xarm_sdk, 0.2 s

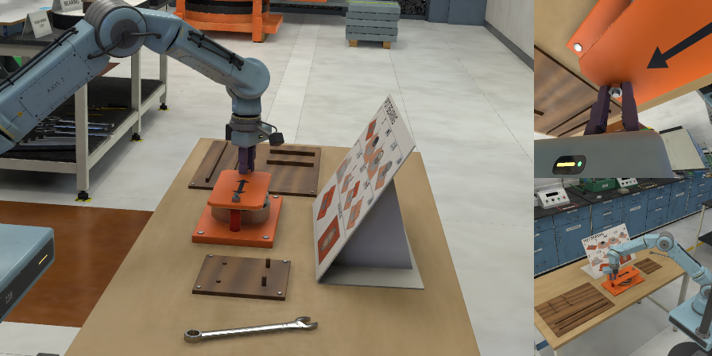R 561 358 84, 0 0 -100, -43 -90 0, 18. Base. Camera 770 -1450 641, -8 95 -30, 99 10 4
arm.set_servo_cartesian([561.1, 358.0, 83.7, -179.9, -0.2, -25.7])
arm.set_gripper_position(212)
base.move(0.0, 0.0, 0.0)

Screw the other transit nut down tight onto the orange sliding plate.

arm.set_servo_cartesian([559.2, 360.7, 83.7, -179.9, -0.2, -50.3])
arm.set_gripper_position(0)
